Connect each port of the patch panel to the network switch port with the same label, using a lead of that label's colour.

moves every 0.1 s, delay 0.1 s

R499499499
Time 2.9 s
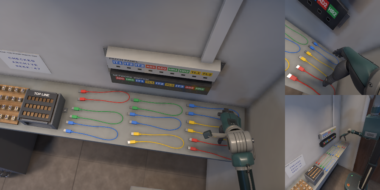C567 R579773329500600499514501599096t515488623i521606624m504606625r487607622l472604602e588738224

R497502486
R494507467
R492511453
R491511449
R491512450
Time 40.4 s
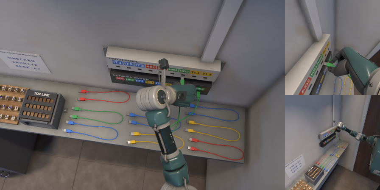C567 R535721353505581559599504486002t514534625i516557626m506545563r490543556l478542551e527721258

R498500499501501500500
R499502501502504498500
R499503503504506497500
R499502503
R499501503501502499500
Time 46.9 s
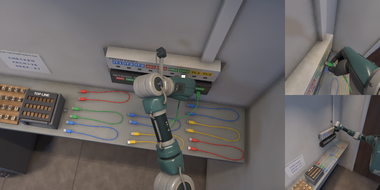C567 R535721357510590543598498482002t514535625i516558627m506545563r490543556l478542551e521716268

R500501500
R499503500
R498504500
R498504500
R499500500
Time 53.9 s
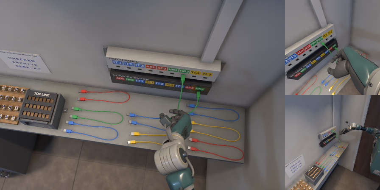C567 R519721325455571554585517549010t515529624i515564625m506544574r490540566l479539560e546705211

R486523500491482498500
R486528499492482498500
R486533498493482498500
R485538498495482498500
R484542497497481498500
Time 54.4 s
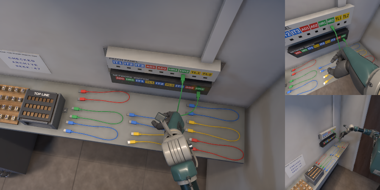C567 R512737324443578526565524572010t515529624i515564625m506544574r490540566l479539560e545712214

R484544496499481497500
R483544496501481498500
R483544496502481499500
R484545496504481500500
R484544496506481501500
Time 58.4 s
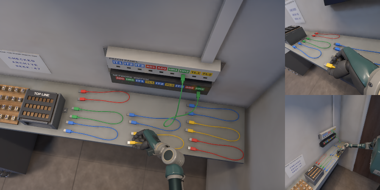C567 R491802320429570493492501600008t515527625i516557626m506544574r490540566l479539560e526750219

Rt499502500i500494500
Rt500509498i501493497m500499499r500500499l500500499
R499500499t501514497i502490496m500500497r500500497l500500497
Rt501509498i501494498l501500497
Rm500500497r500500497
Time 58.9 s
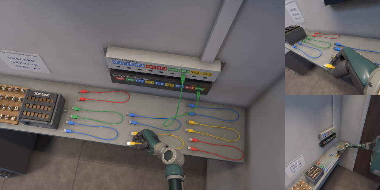C567 R491803320429570493492502600005t515529625i517553626m506544572r490540564l479539557e526750219

Rm500500497r500500497l501501497
Rt501509498i501493497m500500497
Rm500500497r500500497l500500498
Rt501508498i501494498m500500497r500501498l500501498
Rm500500497r500501498
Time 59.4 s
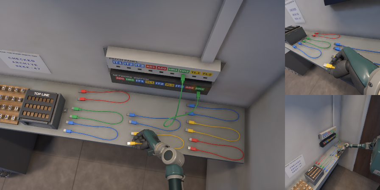C567 R491803320429570493492502600005t515529625i516553625m506544567r490540560l479540554e526750219

R499497499l500501499
R499484499500503500500r500501499
R500469499500508500500
R504463497500513500500r500501499
R509466496500517500500e522469480
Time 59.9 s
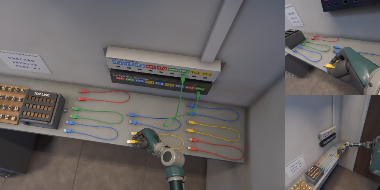C567 R492792320429571501503502600005t515529624i516554626m506544565r490541558l479541553e531744214

R516475496500519500500
R522483496499519500500
R525489496499519500500
R526492496499519500500
R524492496500519501500
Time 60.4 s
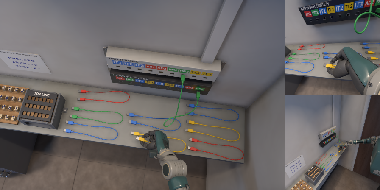C567 R504784319434571524537503593005t515529624i516554626m506544565r490542558l479541553e540727206

R521489496500519501500
R517486497499519501500
R515484497499519500500
R512482497500520500500t501509498i502492497
R510481497500520500500t501511497i502491496m500501499r499501499l500501499
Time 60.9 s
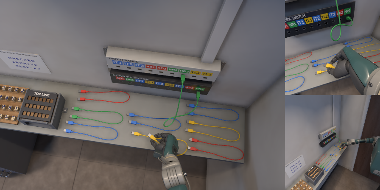C567 R515777318446571545567504574005t515529624i517554626m506544565r490542558l479541553e538730197

R508479498499520499500t501512497i501489496m500501498
R505477498499519499500t501513496i501488495r500501498l500501498
R502475498500519500500t502514496i502486495
R501474498500519500500t502515496m500500499r500501499
R500473499499519500500i503486494
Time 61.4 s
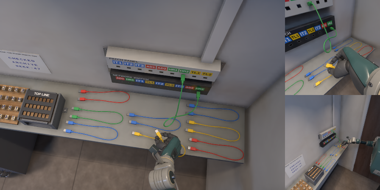C567 R519764318466572561589504545004t515530624i516554626m506545563r490543556l478542551e530744197

R499473500499519500500t502514496
R499475503499519500500
R500476507499520500500
R501480516499520500500
R502485527499519500500
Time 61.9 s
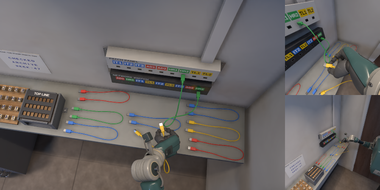C567 R520752322489573568599505511004t515530624i518554625m507545563r490543556l478542551e525751215

R503493539499517500500t502512497i500488496
R504499548500514499500t501508498i500492497e480502558
R504503548500510499500l500500501e482497550
R504504543500507500500t500509498i501490497e483496540
R504506536500504500500t501511497i501488496e485496531
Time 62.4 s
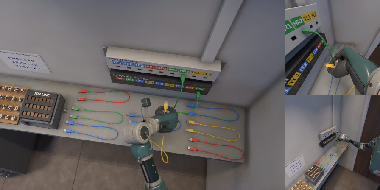C567 R524751345505573568599504487005t515530624i517555626m507545563r490543556l478542551e515752244

R504507530t501512497i502487495l501500500e489496522
R502505517t502514496i503485494
R500502505t502516496i503484494
Rt502514496i502486495
Rt501509498i500491497
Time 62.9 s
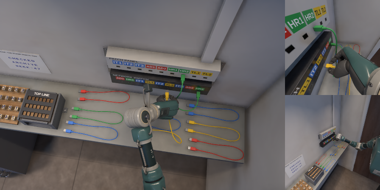C567 R525753354506573568599504486004t514531624i518554626m507545563r490543556l478542551e512751250

Rt502508498i500491497m500500501
R499499500r500499501l500499501
Rm500499502
Rt501508498
hold
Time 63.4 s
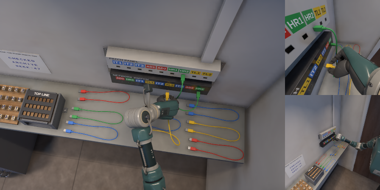C567 R525753354506573568599504486004t514530624i516555626m507544565r490542557l478541552e512751250

hold
hold
hold
hold
R500499501502506500500
R501500503503511501500
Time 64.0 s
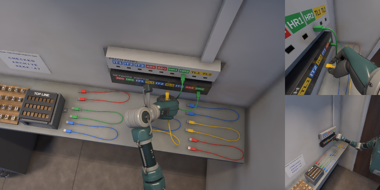C567 R526753354509573568598504483004t514530624i516555626m507544565r490542557l478541552e511751251

R499500504502510501500
R499500504
R500499503
R501499502
R500499502
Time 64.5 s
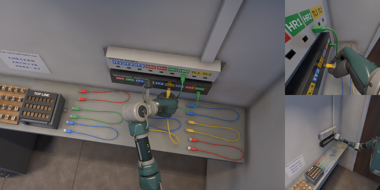C567 R526753357514572568597506475004t514530624i516554626m507544565r490542557l478541552e508751255

R499499503
hold
hold
Rt503510498i502489496
Rt503511498i502488496m500501499
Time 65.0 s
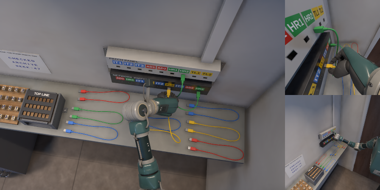C567 R526753357514572568597505474004t513530624i517554626m507544565r490542557l478541552e508751256

Rt503513497i502487495r500501499l500500499
Rt503514496i502485494m500501498l500501499
Rt503516496i502483494
Rt503516495i502483493
hold
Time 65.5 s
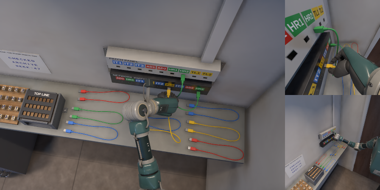C567 R526753357514572568597505475004t513531624i516554626m507545563r490543556l478542551e508751256

Rt503517495i503482493
hold
Rt504518495i504481493
R499499501t504519494i504480492
R499498503502501499500i504479492
R499499503508501499500t504520494
R498502502514500498500
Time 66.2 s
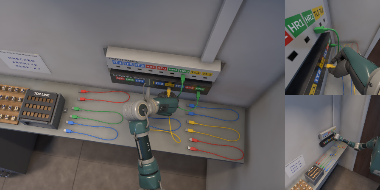C567 R526753358515570570596505474003t512531624i516554626m507545563r490543556l478542551e507752255

R498503501518500497500e503512481
R498503502519500497500
R499503502519500498500
R498503501518500498500
R498502502511499498500
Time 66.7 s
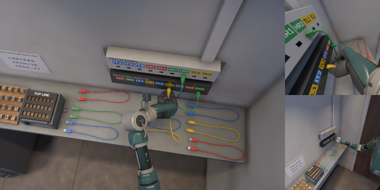C567 R527754358518544588597510476003t511531624i516553626m507545563r490543556l478542551e507758245

hold
hold
R498499502501500500500
hold
hold
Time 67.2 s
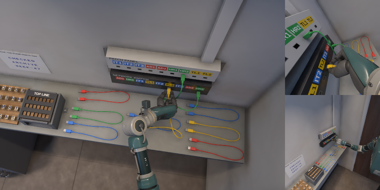C567 R527754358518539591597510477003t511531624i516554626m507545563r490543556l478542551e507759244

hold
hold
hold
R498499505500501500500t506523493i505476490
R498499506t507528490i506471486
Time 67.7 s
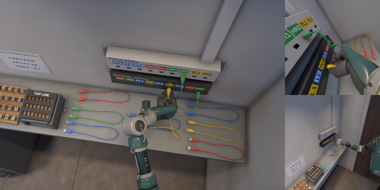C567 R527754359518539590597510476003t511532624i516554626m507545563r490543556l478542551e507759245

R498499508500501499500t507529489i506470485
R499500509
R499500509
R500501510
R500501511
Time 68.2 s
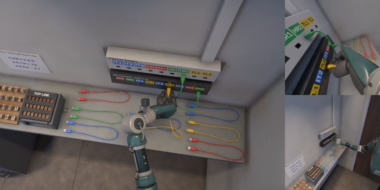C567 R527753360519539590596510475002t510532624i516554626m507545563r490543556l478542551e506759246

R500501511
hold
hold
R500501509
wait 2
R499500504t508526490i505473487m500500501l500499500
R499499500t506515496i502487495m500499505r500498503l500499501
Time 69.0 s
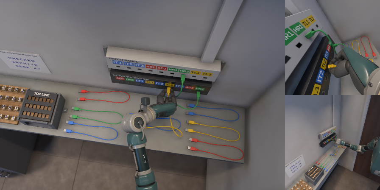C567 R526753360519539590596510475002t510532624i516554626m507545563r490543556l478542551e506758247

R499499500t505502499i499506499m500499506r500498507l501499504
R499499500t505497501i499512500m500498508r500498508l501498505
R498497494t506496501i499510499r500499507e505498495
R498494485i499507499m500499504r500499505l500500502
R497494473t501499500i500501499m500500502r500500504l500500502
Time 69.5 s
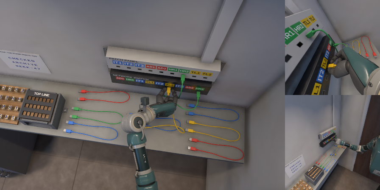C567 R526753360519539590596510476009t515529625i515564626m507543572r490540565l478539556e507758244

R495494464m500501502r500500501
R493496455r500500499l500500502e513505465
R492497450t499500500e515503460
R492498448l501500501e513502457
R491499449e511500456
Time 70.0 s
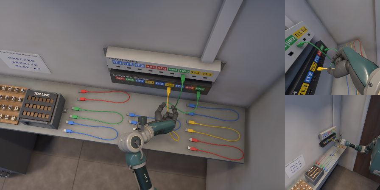C567 R524751337519539590596510475010t515529625i515565625m507544574r490540567l478540559e513761225

R491499449e511497455
R492498448e510495454
R492499448e509492452
R492499452e507489455
R494499470500500500500e504492471
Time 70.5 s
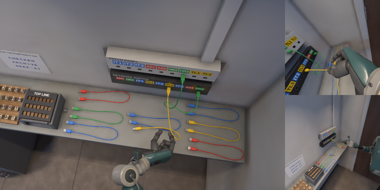C567 R520750310519539590596510476010t515529625i515565625m507544574r490540566l479540559e518758201

R497499489
hold
hold
hold
hold
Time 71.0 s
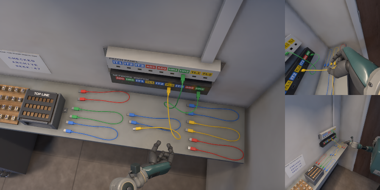C567 R519750305519539590596510476010t515529625i515565625m507544574r490540566l479540559e518757199

hold
R499500499
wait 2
R498500499
hold
B500497500
R499499499 B500488499
B500476498
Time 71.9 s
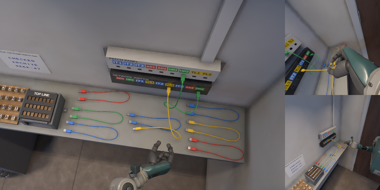C567 R520750305519539590596510475010t515529625i515565625m507544574r490540566l479540559e520757198

B501466498
B501461498
B500462498
B500469498
B500480498
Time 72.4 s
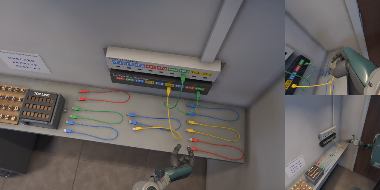C567 R541750301520539590596510475010t515529625i515565625m507544574r490540566l479540559e538757195

hold
hold
hold
hold
hold
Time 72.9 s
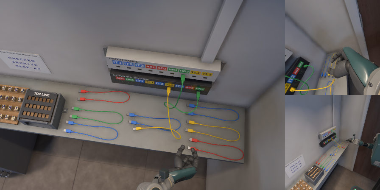C567 R541750301520539590596510475010t515529625i515565625m507544574r490540566l479540559e540757195

hold
hold
hold
R497500500500499499500t500499500i500501501
R492503502497493497500t500497500i500502501
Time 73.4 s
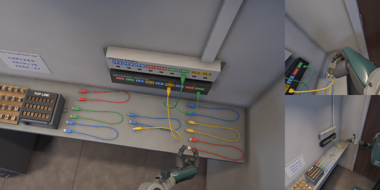C567 R542750301520539590596510475011t515529625i515565625m507544574r490540566l479540559e540757194

R486506505494487494500
R483507507493484492500
R483507507493484492500e517481495
R483507507492484493500e518479497
R482507507492484493500e517480499
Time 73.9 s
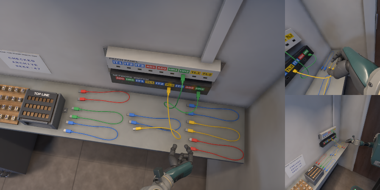C567 R534754304501549587600496501014t515526625i515567626m507544574r490540566l479540559e547749192

R482508508493483492500
R483507508493483492500
R483507508493483493500
R482507509493484493500
R482507509493484492500
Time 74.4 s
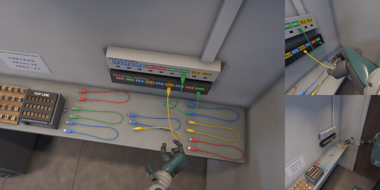C567 R524759309483561577593485533014t515526625i515567626m507544574r490540566l479540559e553741194

R483506509493484492500
R483506510492484492500
R483507510492483492500e511484514
R483507511493483493500e509486515
R484506511493484493500
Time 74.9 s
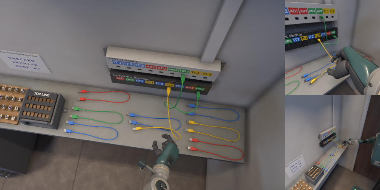C567 R515764314471574561576479561014t515526625i515567626m507544574r490540566l479540559e558735202

R483506512493484493500
R483506512493484492500
R483507513493484492500
R483506513493484493500
R483506513493483493500
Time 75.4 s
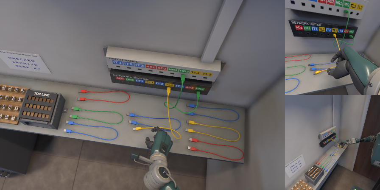C567 R506768320467585541551480583014t515526625i515567626m507544574r490540566l479540559e558735212

R484506513493483492500
R484507513493484492500
R483508513493484492500
R484510512493484492500
R486512511493484493500
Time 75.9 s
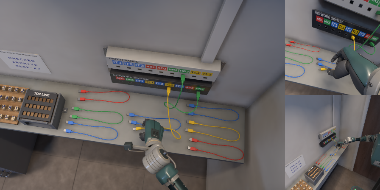C567 R498773327471594519521487597014t515526625i515567626m507544574r490540566l479540559e556735226

R488515509493484493500
R491519507493484492500
R494524504493484492500
R496526502493485493500
R498518500496490495500
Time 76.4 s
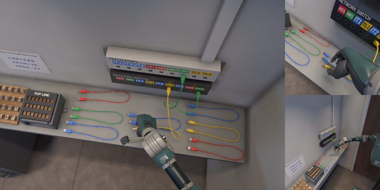C567 R495785330481598498491500600014t515526625i515567626m507544574r490540566l479540559e552735237

hold
hold
hold
R503507502
R506515505500501500500
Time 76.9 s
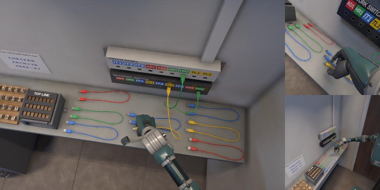C567 R496788330483598497487501599014t515526625i515567626m507544574r490540566l479540559e552736237

R507518505
R507517505500501500500
R508517506
R507517505500501500500
R504516503
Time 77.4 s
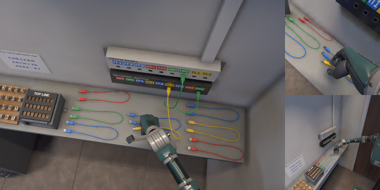C567 R500797333482598496489502599014t515526625i515567626m507544574r490540566l479540559e550739238

R501514500
R499509499
R499505500
R498501503
R498500506
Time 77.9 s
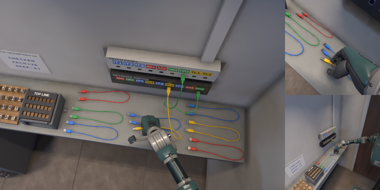C567 R501802334482598497489501599014t515526625i515567626m507544574r490540566l479540559e548741238

R498499508
R497499507
R494499501
R492500495e501498500
R491500493
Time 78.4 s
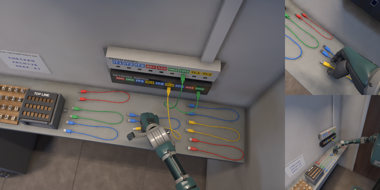C567 R499802336482598497489501599014t515526625i515567626m507544574r490540566l479540559e547741241

R491499494
R493499497
hold
hold
hold
Rt500504500i500496500
